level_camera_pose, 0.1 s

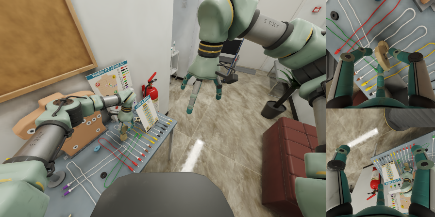R 126 250 325, 0 100 0, -100 0 -2, 142, tips 0 -82 147, 71 41 147, -71 41 147. L -259 594 421, -27 93 -27, -72 0 70, 44, tips 0 30 147, 26 -15 147, -26 -15 147. Base. Camera 1470, 0 69 72, 100 0 0
R532563331500600500400500498142t500500500i500500500m500500500 L435649355473593473428500570044t500500500i500500500m500500500 B500500500

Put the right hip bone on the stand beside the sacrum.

L435649355473593473428500569043t500498500i499501500m502501500
